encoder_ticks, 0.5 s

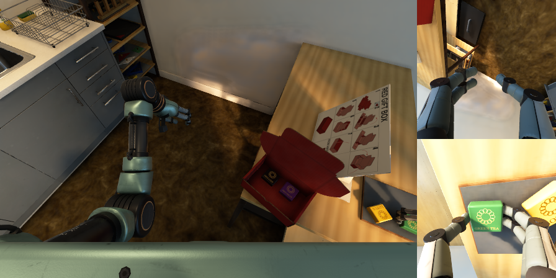R joints -18 62 50 77 -53 -100, 240 -746 850, 4 -10 -99, 50 86 -7, 54, tips 0 -36 147, 12 35 148, -12 35 147. L joints 22 -9 95 11 -99 -88, 576 105 1030, 28 -34 -90, 11 94 -33, 33, tips 0 26 145, 12 -24 147, -12 -25 147. Torso joints 858. Base. Head 0 57. Camera 123 -2 1606, 54 0 -84, 0 -100 0
1841,2754,2615,2923,1450,912,54,0,-36,147,12,35,148,-12,35,147,2294,1945,3134,2177,916,1046,33,0,26,145,12,-24,147,-12,-25,147,858,0,0,2048,2048,2699

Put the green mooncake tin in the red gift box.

1780,2794,2665,2968,1464,945,39,0,-23,143,12,26,145,-12,26,145,2294,1946,3135,2178,916,1046,34,0,26,145,12,-25,147,-12,-24,147,858,0,0,2048,2047,2699
